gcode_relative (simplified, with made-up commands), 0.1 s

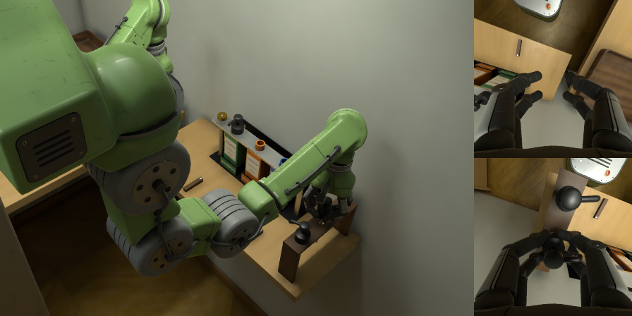R 541 -235 169, 1 0 -100, -33 94 0, 9, tips 19 -11 146, 18 14 146, -18 14 146, -18 -13 146. L 454 280 228, 0 0 -100, -31 95 0, 36, tips 19 26 146, 18 -25 147, -18 -25 147, -18 25 146. Base. Camera -161 -617 1089, 51 49 -71, 73 -69 5

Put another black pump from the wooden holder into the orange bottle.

T1 G91 G1 X-0.1 Y0.1 Z21.1 A0.0 B0.0 C0.0 S0.0
T2 G91 G1 X0.0 Y0.0 Z0.0 A0.0 B0.0 C0.0 S35.8
